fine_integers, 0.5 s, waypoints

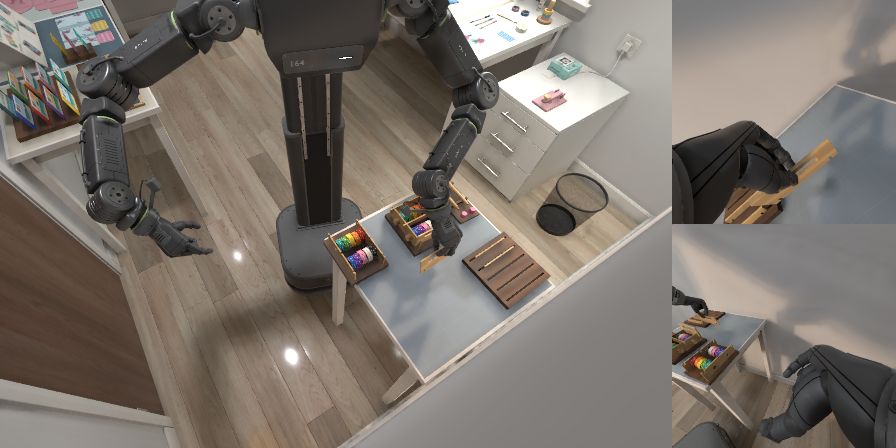R 425 -352 252, -35 53 -77, 92 35 -18, 39, tips 12 4 104, 12 74 105, 5 37 62, -8 34 56, -18 33 50. L 512 239 124, 8 3 -100, -94 -34 -9, 0, tips 12 -30 105, 18 -42 104, 3 -42 103, -8 -34 56, -18 -33 50. Base. Camera 906 -140 986, -53 12 -84, 21 98 1
42504,-35177,25193,-14711,-19919,-3050,3877,1230,409,10438,1201,7437,10523,544,3656,6242,-836,3362,5556,-1765,3332,4993,51233,23919,12417,-25138,17584,-774,0,1193,-2954,10544,1763,-4207,10413,339,-4200,10338,-835,-3400,5555,-1803,-3289,5029,0,0,0

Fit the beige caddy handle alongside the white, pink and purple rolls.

42517,-35230,25186,-14717,-19921,-3055,3920,1227,420,10440,1204,7454,10523,546,3657,6252,-839,3368,5488,-1743,3334,5007,47762,8311,14149,-23980,17059,-2070,0,1177,-3862,10303,1726,-3736,10201,392,-3821,10140,-836,-3400,5559,-1783,-3290,5037,-3,-4,-4
